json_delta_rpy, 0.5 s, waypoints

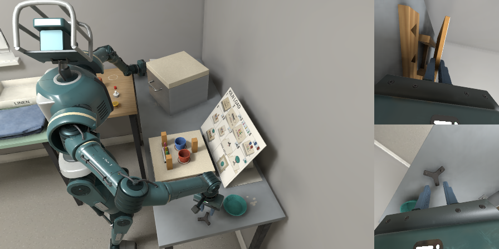R 489 -419 47, 0 1 -100, -79 62 0, 33. L 415 767 57, 91 38 -16, 17 0 99, 10. Base. Camera 289 -915 1038, 16 71 -69, 98 -22 0

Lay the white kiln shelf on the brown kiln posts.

{"right": {"position": {"x": 1.6, "y": 0.9, "z": -0.6}, "rotation": {"roll": -0.3, "pitch": -0.1, "yaw": 0.0}}, "left": {"position": {"x": -1.3, "y": 0.0, "z": 15.1}, "rotation": {"roll": -0.2, "pitch": 0.7, "yaw": 0.0}, "grip": 0.00}, "base": {"forward": -0.1, "left": 0.0, "turn_left": 0.0}}
